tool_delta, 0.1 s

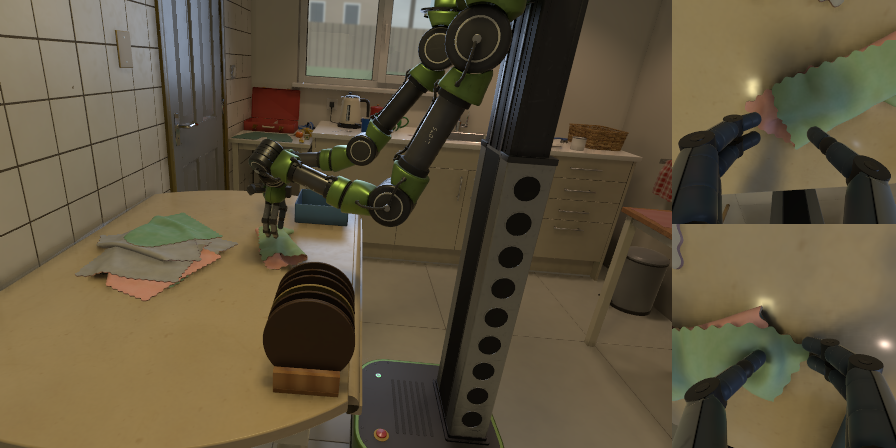R -196 543 1356, 3 97 -23, -12 23 96, 42, tips 0 -29 146, 12 28 146, -12 33 146. L -145 463 1122, 0 100 0, 24 0 97, 50, tips 0 34 145, 12 -33 146, -12 -33 146. Base. Camera 1342, 2 36 93, 100 -6 0

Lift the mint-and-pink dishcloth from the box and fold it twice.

R499493507512500500494t500505500i500496500m500501501 L500500500500500500501t500500500i500500500m500500500 B500500500
